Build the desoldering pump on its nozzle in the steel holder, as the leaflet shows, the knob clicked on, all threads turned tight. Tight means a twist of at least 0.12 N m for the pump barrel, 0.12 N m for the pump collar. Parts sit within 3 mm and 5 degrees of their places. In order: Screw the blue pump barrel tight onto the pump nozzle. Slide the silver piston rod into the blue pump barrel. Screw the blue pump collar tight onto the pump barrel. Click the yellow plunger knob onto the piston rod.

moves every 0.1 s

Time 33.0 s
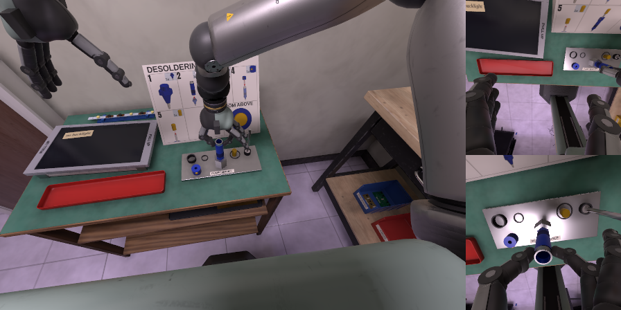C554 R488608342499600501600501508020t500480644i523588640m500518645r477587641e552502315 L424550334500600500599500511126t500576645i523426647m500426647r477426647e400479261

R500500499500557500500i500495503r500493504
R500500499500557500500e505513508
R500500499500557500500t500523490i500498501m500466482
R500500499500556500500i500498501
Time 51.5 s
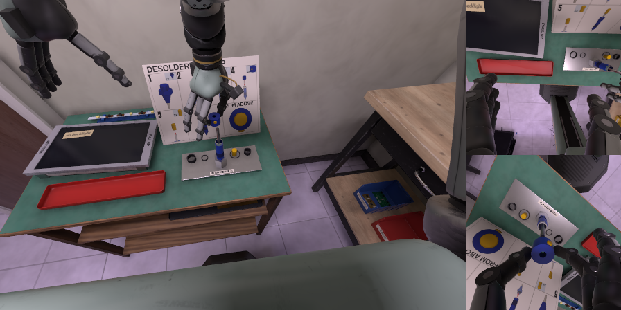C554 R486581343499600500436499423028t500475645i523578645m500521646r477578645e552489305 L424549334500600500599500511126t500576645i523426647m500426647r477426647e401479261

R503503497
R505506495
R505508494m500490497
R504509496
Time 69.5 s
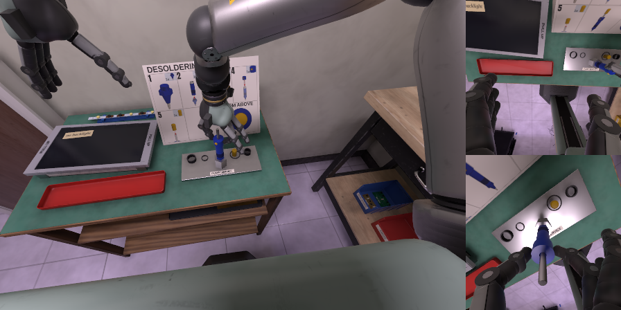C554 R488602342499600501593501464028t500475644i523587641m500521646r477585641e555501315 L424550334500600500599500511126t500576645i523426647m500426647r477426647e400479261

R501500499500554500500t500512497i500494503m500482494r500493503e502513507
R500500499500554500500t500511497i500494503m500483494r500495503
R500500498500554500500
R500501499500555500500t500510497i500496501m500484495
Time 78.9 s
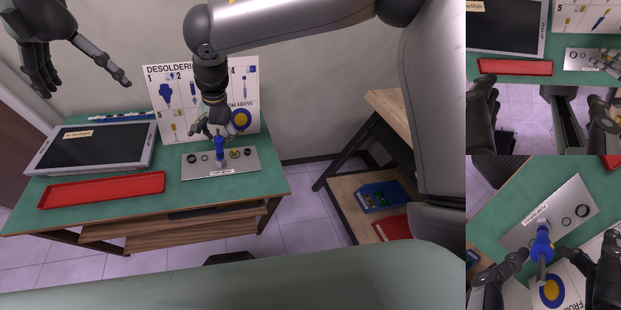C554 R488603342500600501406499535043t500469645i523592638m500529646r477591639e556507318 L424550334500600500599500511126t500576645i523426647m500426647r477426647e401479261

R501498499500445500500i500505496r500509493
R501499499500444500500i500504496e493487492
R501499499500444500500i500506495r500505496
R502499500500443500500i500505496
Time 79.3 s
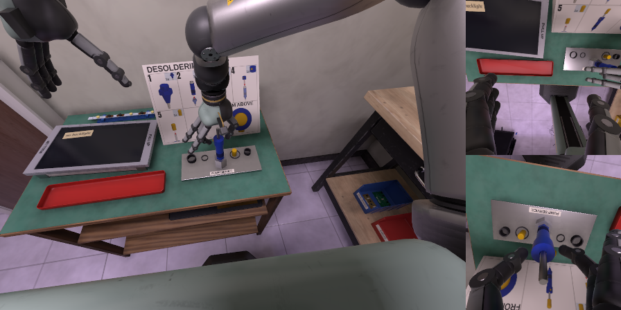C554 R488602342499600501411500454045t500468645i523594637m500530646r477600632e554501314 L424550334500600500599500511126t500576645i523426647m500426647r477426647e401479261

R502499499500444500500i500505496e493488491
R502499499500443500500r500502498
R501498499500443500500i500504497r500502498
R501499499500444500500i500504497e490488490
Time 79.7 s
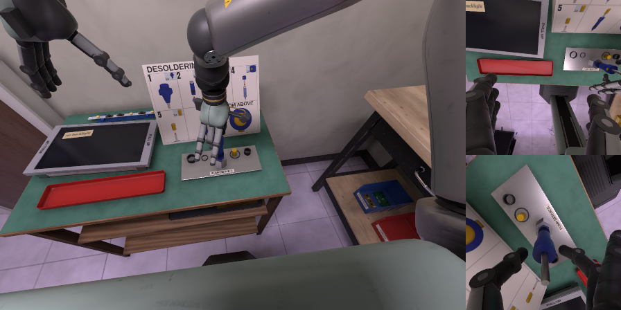C554 R488602342500600500465500406045t500468645i523596635m500530646r477601631e551496310 L424549334500600500599500511126t500576645i523426647m500426647r477426647e401479261

R501499499500444500500i500504497r500503497
R501499499500444501500i500504496e496495496
R501499499500443501500e501502502
R502499499500443500500i500503497e500502501
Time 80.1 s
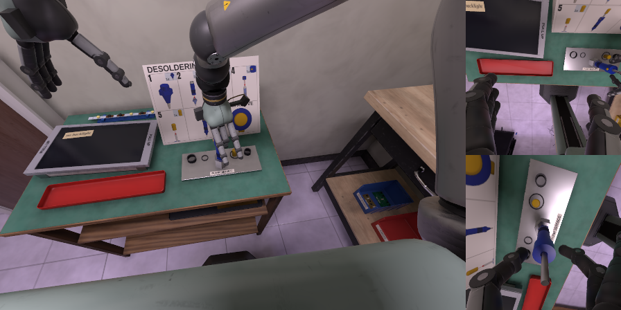C554 R488602342499600500555501417045t500468645i523601631m500530646r477600631e549493308 L424550334500600500599500511126t500576645i523426647m500426647r477426647e401479261

R502499500500443500500e498501500
R501499499500443500500e500502502
R500499499500444500500
R501500499500444500500e499501500
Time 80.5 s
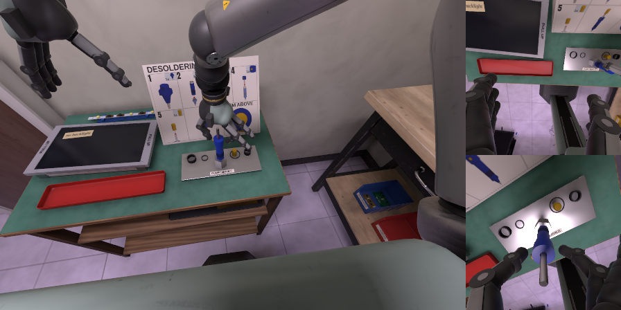C554 R488602342500600500599500486045t500468645i523602629m500530646r477600631e548493307 L424550334500600500599500511126t500576645i523426647m500426647r477426647e400479261

R501499499500444501500e502503503
R501500499500443501500e500501501
R501499499500444500500e499501501
R501499498500447500500
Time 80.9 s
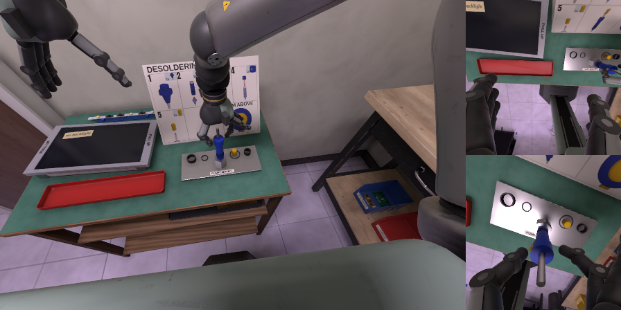C554 R488602342500600500577500564045t500468645i523602629m500530646r477600631e548493308 L424550334500600500599500511126t500576645i523426647m500426647r477426647e400479261

R501499499500454500500
R501499499500472500500
hold
hold
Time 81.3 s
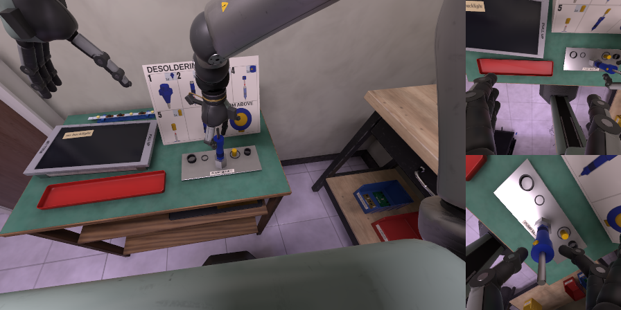C554 R488602342500600500542500591045t500468645i523602629m500530646r477600631e547491306 L424550334500600500599500511126t500576645i523426647m500426647r477426647e401479261

hold
Rt500503500m500497500r500502498
Rt500506500m500494500
Rt500510500m500490500
Rt500504499i500499501m500494499r500502498
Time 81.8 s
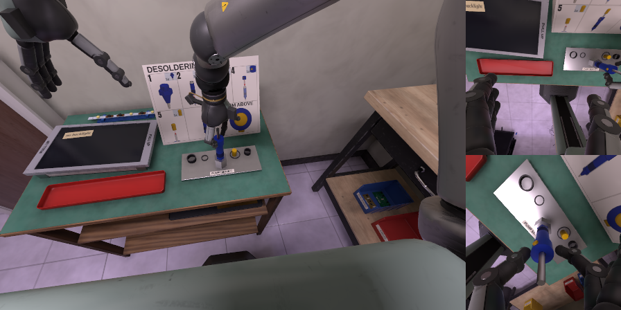C554 R488602342500600500542500591032t500474645i523602629m500524646r477600632e547491306 L424550334500600500599500511126t500576645i523426647m500426647r477426647e401479261

Rt500514496i500496504m500480493r500500499
Rt500501500i500501500m500499500r500503497
Rt500506499i500499501m500491498r500503497
Rt500516495i500498502m500477491r500501499
Rt500526489i500494505m500463480r500498502
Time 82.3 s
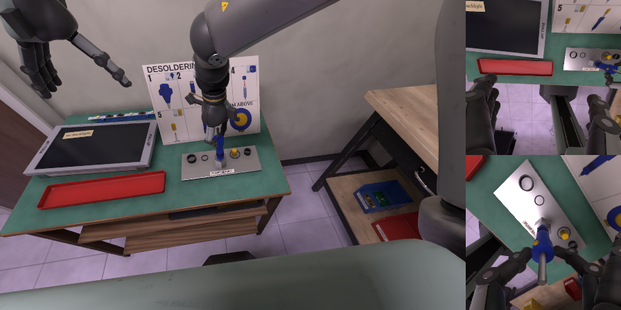C554 R488602342500600500542500591026t500476644i523600632m500520646r477597634e547491306 L424550334500600500599500511126t500576645i523426647m500426647r477426647e401479261

Rt500524490i500493506m500466483r500495504
R501500499500511500500i500492506m500468484r500495504
R501500499500531500500t500521492m500470486r500495504
R501500499501547501500t500519493i500496503m500471487r500496503
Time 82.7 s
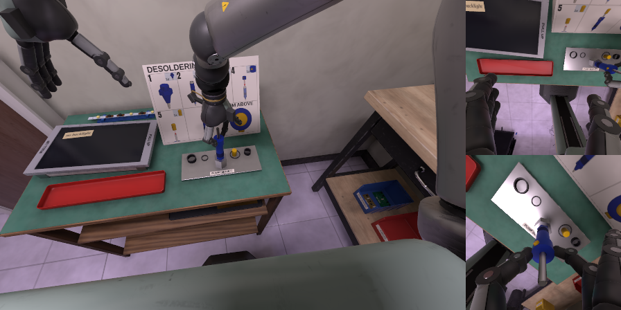C554 R488602342500600500560500580025t500477644i523590639m500520645r477592638e548492307 L424550334500600500599500511126t500576645i523426647m500426647r477426647e401479261

R501500498501554501500m500472488
R501500498500555500500t500518494m500473489r500498501
R501500499500555500500m500474489
R501500499500556500500t500517494
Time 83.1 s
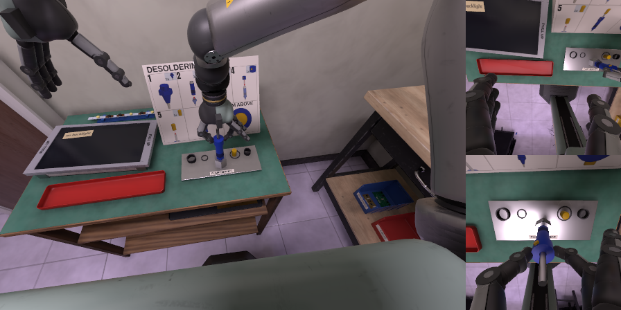C554 R488602342499600501597500522025t500477644i523589640m500520646r477589640e552498312 L424550334500600500599500511126t500576645i523426647m500426647r477426647e400479261

R500500499500557501500i500499500m500475490r500497502
R500500499500557501500t500516494m500476490r500496502e504513509
R501501499500556500500
R500501499500556500500i500496502m500477491
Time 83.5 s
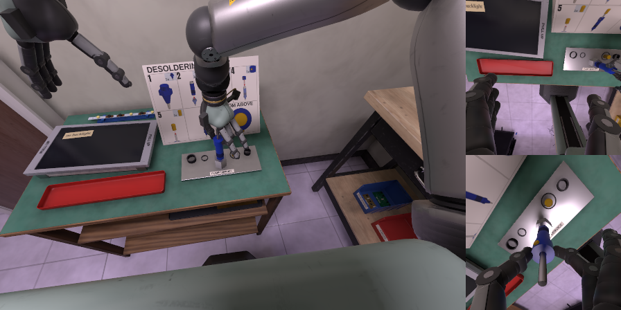C554 R488603342499600501575501434025t500477644i523588640m500520646r477585642e555503316 L424550334500600500599500511126t500576645i523426647m500426647r477426647e400479261

R500500499500556500500i500494503r500497502
R500500499500556500500i500494503r500496502
R500501499500556501500t500516495i500495503e502512506
R501501499500556501500i500495502r500499500e500504502
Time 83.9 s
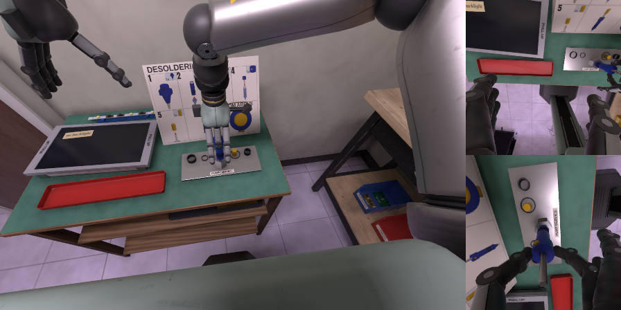C554 R488603342499600501501501400025t500477644i523582643m500520646r477581644e557509319 L424550334500600500599500511126t500576645i523426647m500426647r477426647e400479261

R501500499500556500500r500499500e499502501
R500500499500556500500r500498501e497500500
R500501500500556500500e498501500
R501501500500556500500t500515495m500478492r500497501e498499499
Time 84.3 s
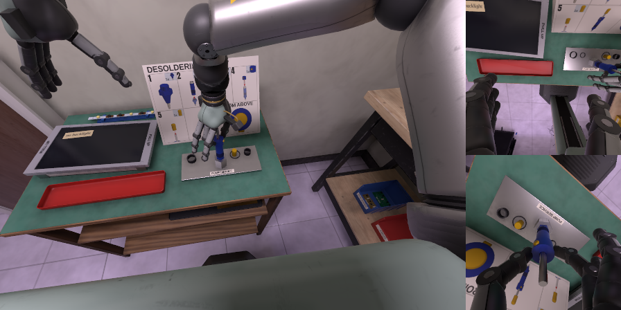C554 R488603342499600501426500432025t500477644i523578645m500520646r477579645e556509319 L424550334500600500599500511126t500576645i523426647m500426647r477426647e401479261

R501500499500556501500e500502501
R501501499500556501500m500479492r500499500e500503502
R501501499500557500500t500514495e499502501
R501501499500552500500e498503501
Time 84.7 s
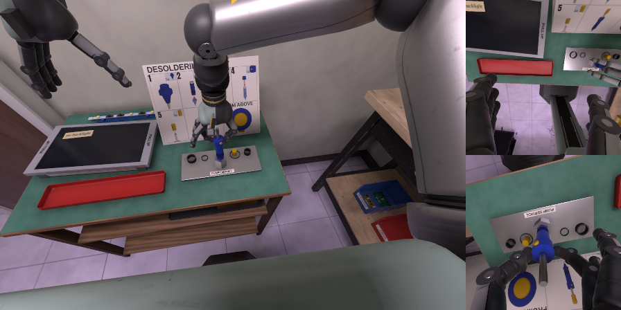C554 R488603342499600501400499509026t500477644i523578645m500520646r477577645e557509319 L424550334500600500599500511126t500576645i523426647m500426647r477426647e400479261

R501501499500544500500e498499499
R501500500500530500500
R501500500500514500500
R501501499
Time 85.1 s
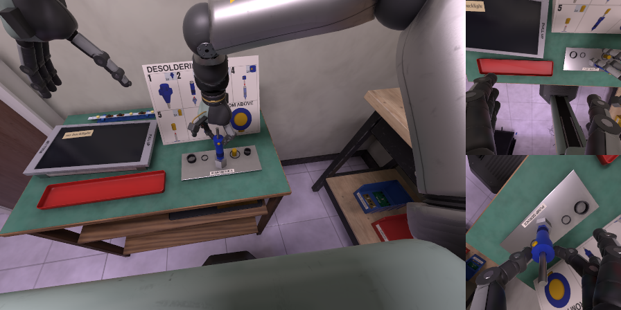C554 R488602342500600501414499551026t500477644i523578645m500520646r477577645e556509319 L424549334500600500599500511126t500576645i523426647m500426647r477426647e401479261

hold
hold
hold
Rt500508498m500489497
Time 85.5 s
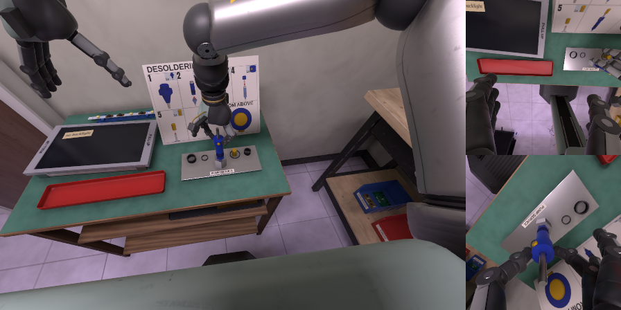C554 R488602342499600501414499551026t500477644i523578645m500520646r477577645e556509319 L424549334500600500599500511126t500576645i523426647m500426647r477426647e401479261

R501501499500500500500t500501500m500499500
Rt500499500m500501500
hold
Rt500499500m500500499
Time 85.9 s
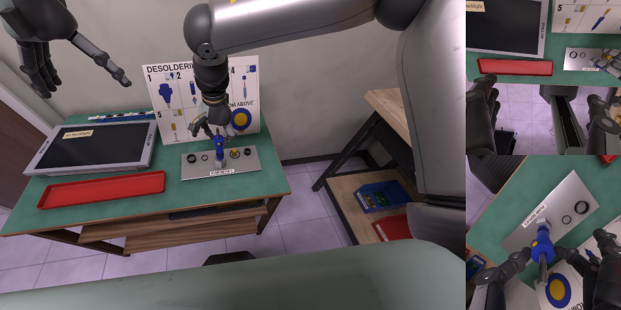C554 R488603342500600501414499551030t500475645i523578645m500522646r477577645e556509319 L424549334500600500599500511126t500576645i523426647m500426647r477426647e401479261

Rt500499500m500501500
R501499499t500495500i500502499m500505500r500502499
Rt500491500i500512494m500510501r500512494
Rt500491500i500517491r500514492
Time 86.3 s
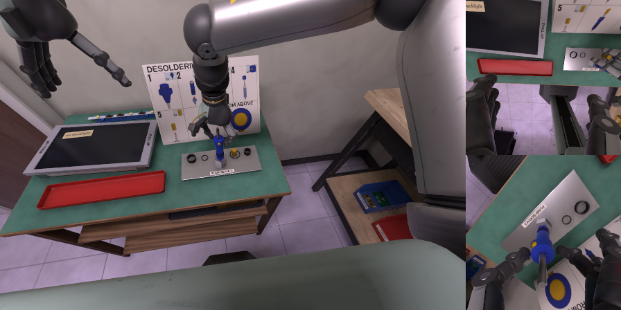C554 R488603342500600501414499551042t500469645i523584642m500529646r477584642e556509319 L424549334500600500599500511126t500576645i523426647m500426647r477426647e401479261

R501498499500499500500t500495500i500516490m500505500r500514492
R501493498500491500500t500499500i500512491r500513491
R501487497500481500500i500508493r500510493e499488494
R502485496500468500500i500509492r500508493e499483491
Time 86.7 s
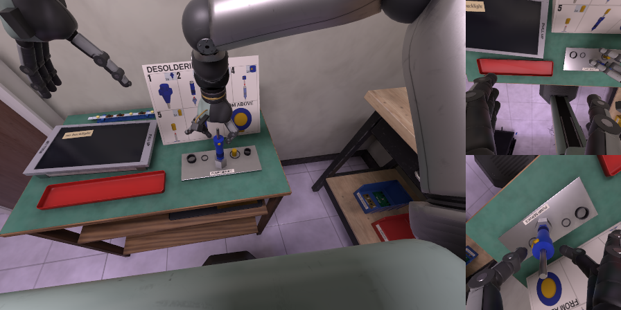C554 R488599341500600501406499533047t500467645i523596634m500531646r477599633e556507317 L424550334500600500599500511126t500576645i523426647m500426647r477426647e401479261

R503486497500456500500r500505496e499483490
R503490498500449500500e499485490
R504493499500446500500i500504496e498485490
R505495499500444500500i500504496e498486491
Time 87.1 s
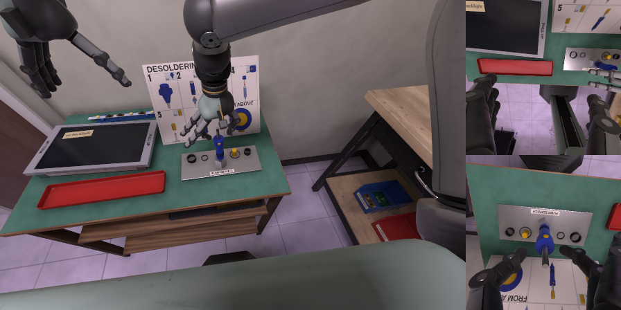C554 R489596341499600501409500459047t500467645i523600632m500531646r477603629e556499313 L424550334500600500599500511126t500576645i523426647m500426647r477426647e401479261

R506497500500444500500e498487491
R506499501500444500500e497489491
R507501501500444500500e496490492
R507503502500444500500e496491492
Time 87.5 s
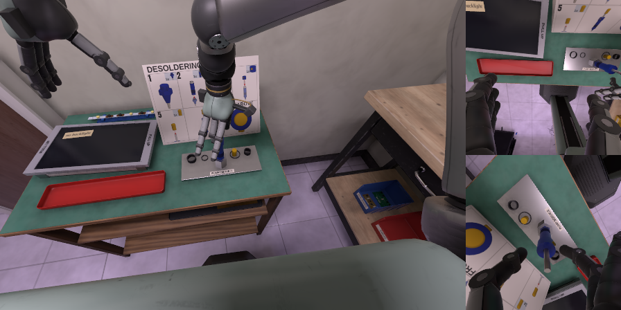C554 R491596341500600501460500408047t500467645i523600632m500531646r477602629e556493309 L424550334500600500599500511126t500576645i523426647m500426647r477426647e401479261

R508505504500446500500e495492493
R509508506500447500500e498498499
R510512507500449500500e501506505
R512521511500462500500e506517514
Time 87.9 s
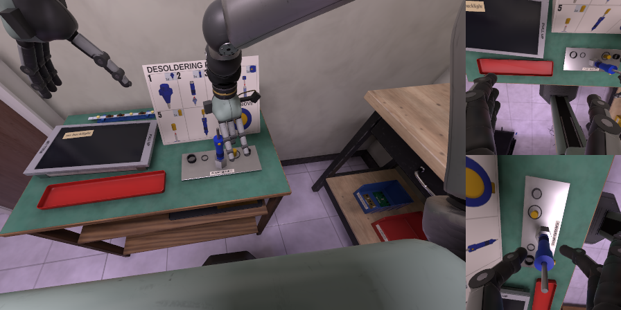C554 R495600345500600501544501410047t500467645i523600632m500531646r477602629e555492308 L424550334500600500599500511126t500576645i523426647m500426647r477426647e401479261

R515530515500477500500e509528521
R515538517501490501500e512538526
R513542515e510540525
R508537509500499500500e503532518
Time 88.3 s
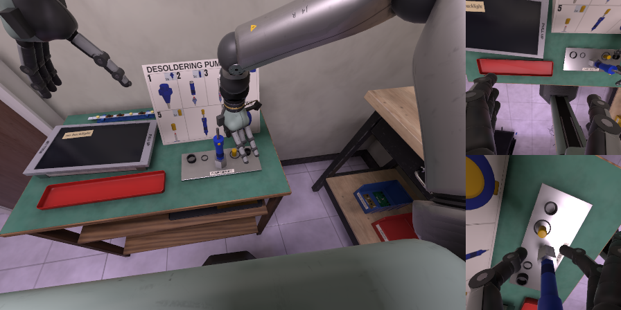C554 R501617352499600500556501417047t500467645i523600632m500531646r477602629e559506317 L424550334500600500599500511126t500576645i523426647m500426647r477426647e400479261

R504528502e500524512
R501514499501500500500e500515507
hold
hold
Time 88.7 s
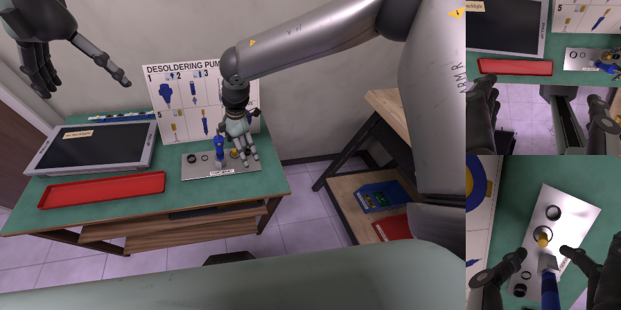C554 R501623352499600501556501417047t500467645i523600632m500531646r477602629e560513321 L424550333500600500599500511126t500576645i523426647m500426647r477426647e400479261

hold
R501507499t500501500i500503497m500499500
R501514499t500505500m500496500
R501517499
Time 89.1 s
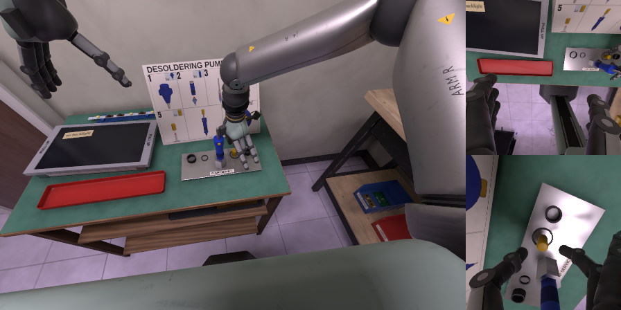C554 R501627352499600501556501417043t500469645i523599632m500530646r477602629e560515322 L424550334500600500599500511126t500576645i523426647m500426647r477426647e400479261

R501516500t500505500m500496500e499515506
R500513499t500501500m500499500e501517506
R500508499t500507499i500502498m500489498r500499501e502514505
R501504499t500501500i500503497m500499500r500500499
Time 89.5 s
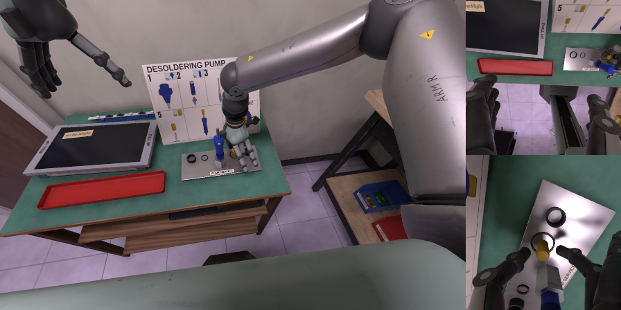C554 R501632352499600501556501417033t500473645i523599633m500523646r477602630e560521324 L424550334500600500599500511126t500576645i523426647m500426647r477426647e400479261

Rt500503500m500497500
Rt500499500i500502498m500503501
Rr500504496
Rt500501500i500505496m500500501r500504497
Rt500504500m500496500
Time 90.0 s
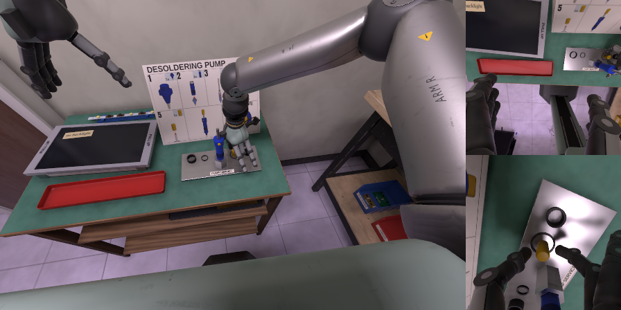C554 R501632352499600501556501417034t500473645i523597634m500525646r477600632e560521324 L424550334500600500599500511126t500576645i523426647m500426647r477426647e400479261

hold
Rt500504500m500495500
Rt500504500m500495500
Rt500504500m500495500
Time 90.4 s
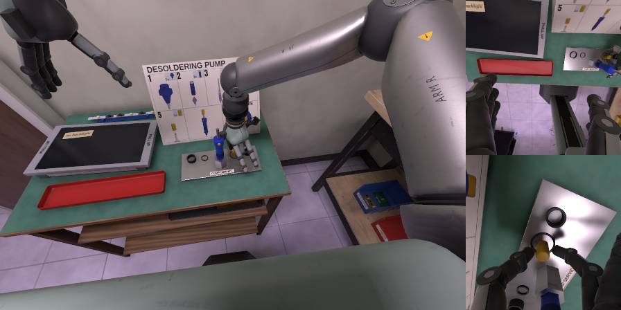C554 R501632352499600501556501417024t500478645i523601630m500520647r477603629e560521324 L424550334500600500599500511126t500576645i523426647m500426647r477426647e400479261

Rt500504500m500495500
Rt500504500m500495500
Rt500504500m500495500
Rt500505499i500501499m500492497r500499501
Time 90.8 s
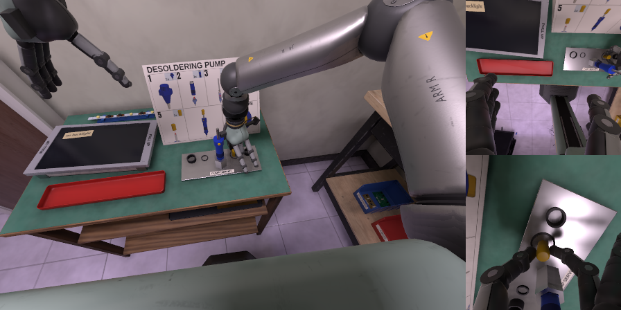C554 R501632352499600501556501417017t500481645i523602630m500516647r477603629e560521324 L424550334500600500599500511126t500576645i523426647m500426647r477426647e400479261

Rt500516493i500498501m500474487r500496503
Rt500526486i500495504m500461474r500494505
R501497499t500529484i500493506m500458471r500494505
R501487500t500529484i500494504m500458471r500494505
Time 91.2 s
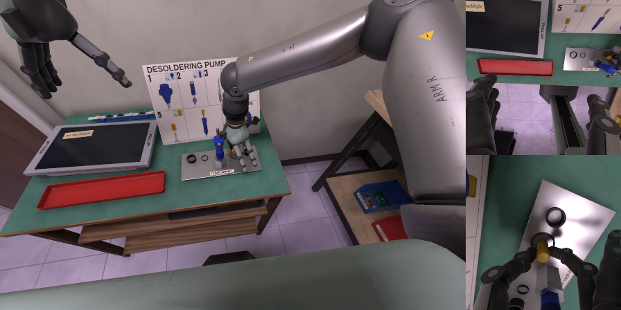C554 R502631352499600501556501417013t500484644i523594637m500514646r477597634e560521324 L424550334500600500599500511126t500576645i523426647m500426647r477426647e400479261

R501476500i500496503r500494505
R501462499i500497502r500493505
R499451498i500495503r500493504
R495445496i500497502r500496503
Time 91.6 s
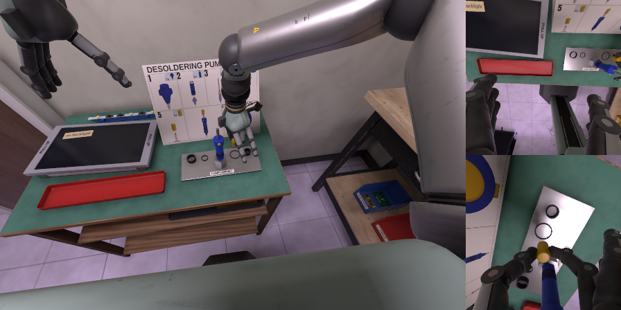C554 R501614352499600501556502417012t500484644i523588640m500514646r477588640e563512320 L424550333500600500599500511126t500576645i523426647m500426647r477426647e400479261

R491445493499500499500i500497502r500495503
R488445491i500497502r500495503e488471484
R487446490498500499500i500498501r500498501e486472483
R485448488r500498501e485475483
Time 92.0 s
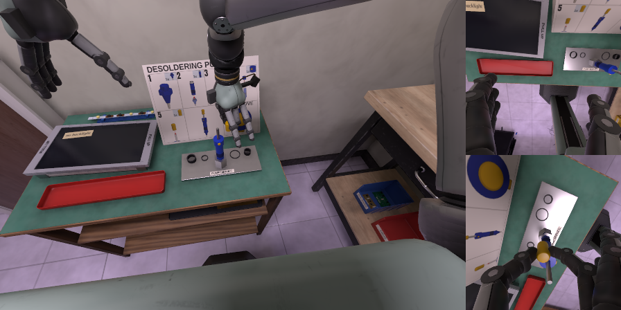C554 R496591348500600499556499417012t500484643i523586642m500514646r477585642e560500313 L424550334500600500599500511126t500576645i523426647m500426647r477426647e401479261

R484452486499500499500e484478484
R484464485499500499500i500498501r500498501e483484487
R485478485e485490491
R489497489
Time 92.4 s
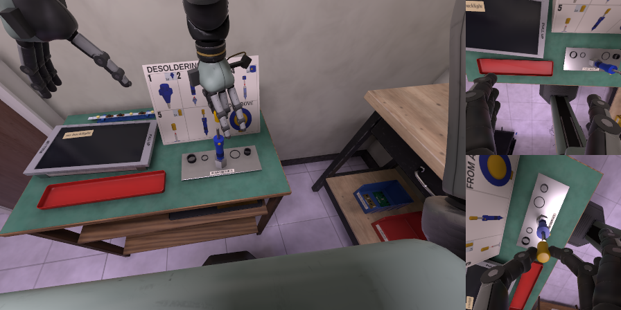C554 R489577343501600499556498417012t500484643i523584643m500514646r477583643e554492308 L424550334500600500599500511126t500576645i523426647m500426647r477426647e401479261

R495509493i500498501r500498501
R499510497
hold
Ri500498501r500498501
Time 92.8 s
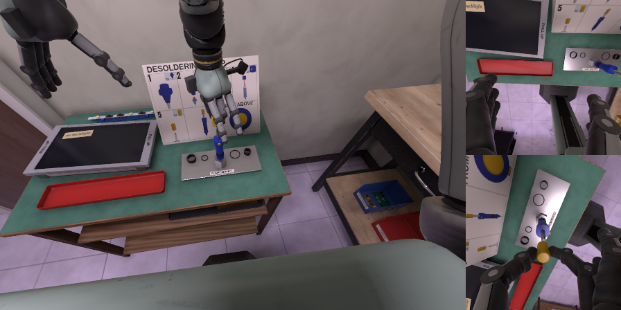C554 R488581341501600498556498417012t500484643i523583643m500514646r477582644e553493308 L424550334500600500599500511126t500576645i523426647m500426647r477426647e401479261

hold
hold
hold
R503503499
R505506499
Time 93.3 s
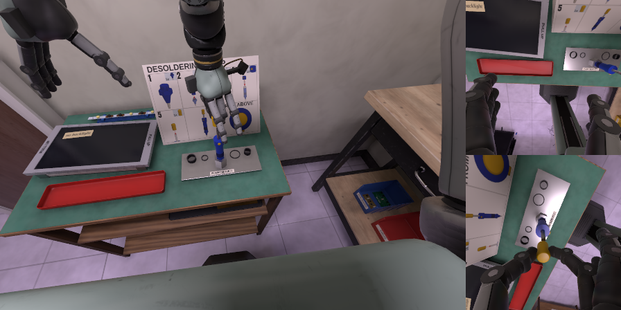C554 R488581342501600498556498417012t500484643i523582644m500514646r477581644e554493309 L424550334500600500599500511126t500576645i523426647m500426647r477426647e401479261

R504507499
R502507499
R501508499
R501507499
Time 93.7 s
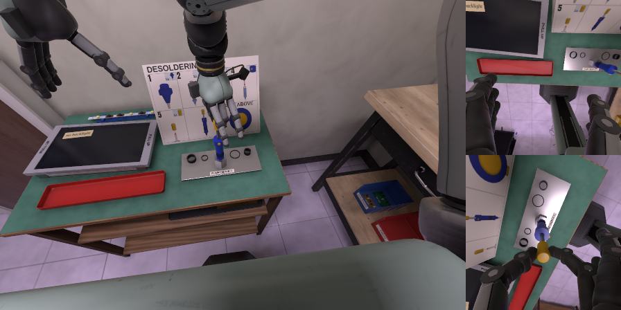C554 R489585342501600498556498417012t500484643i523582644m500514646r477581644e554495310 L424550334500600500599500511126t500576645i523426647m500426647r477426647e401479261

R501504499
hold
hold
hold
R502502499499500501500
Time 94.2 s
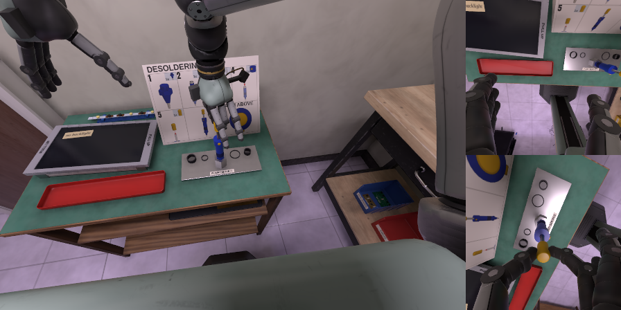C554 R489586342501600498556498417012t500484643i523582644m500514646r477581644e554496311 L424550334500600500599500511126t500576645i523426647m500426647r477426647e401479261

R502505500499500502500
R502507500
R502507500500500501500
R501508499
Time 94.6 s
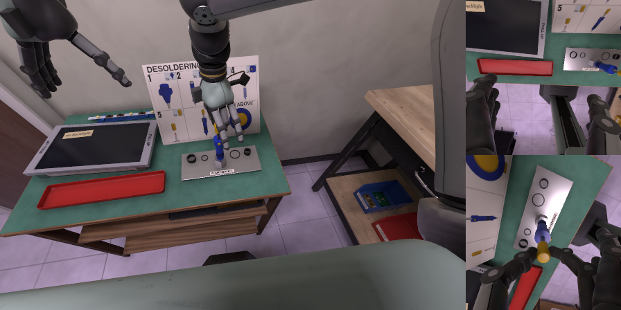C554 R489588342499600497556498417012t500484643i523582644m500514646r477581644e556497312 L424550334500600500599500511126t500576645i523426647m500426647r477426647e400479261

R501510498
R502512498
R502515499
hold
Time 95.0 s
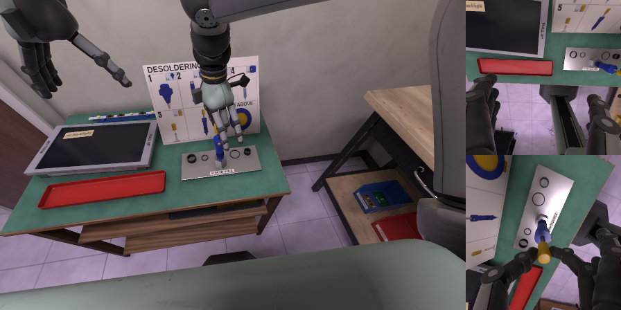C554 R489589343498600498556499417012t500485642i523582644m500514645r477581644e556498313 L424550334500600501599500511126t500576645i523426647m500426647r477426647e400479262

hold
hold
R503509499
R503504499
R502498499
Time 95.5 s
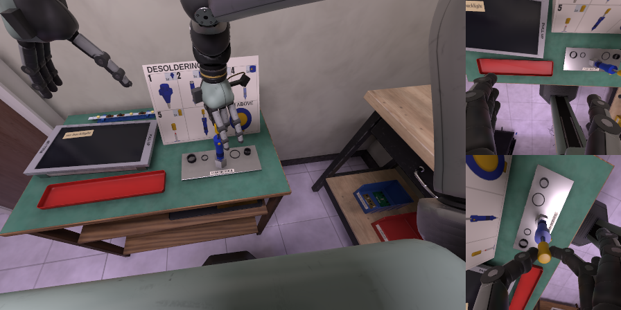C554 R489588342499600497556498417012t500485642i523582644m500515645r477581644e556498313 L424550334500600500599500511126t500576645i523426647m500426647r477426647e401479262

R502491498
R501484498
R501478498
R501479498
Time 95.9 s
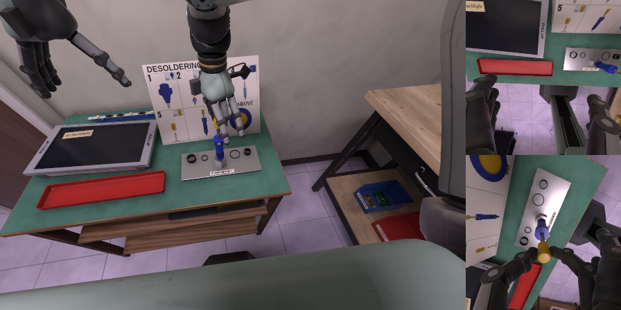C554 R489582342499600497556498417012t500485643i523582644m500514645r477581644e556495310 L424549334500600500599500511126t500576645i523426647m500426647r477426647e401479261

R501484499
R501492500
hold
R501499499
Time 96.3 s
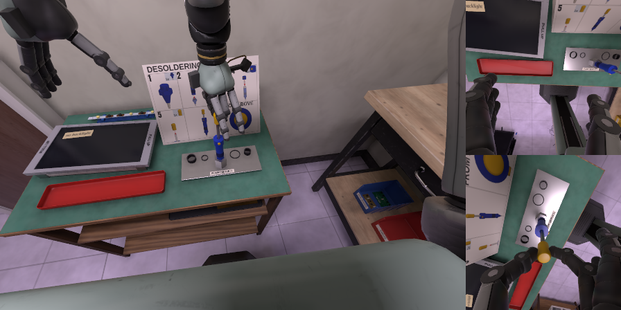C554 R489579342499600497556498417012t500485643i523582644m500514645r477581644e556493309 L424550334500600500599500511126t500576645i523426647m500426647r477426647e401479261

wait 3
R501500499
hold
hold
R501500499
hold
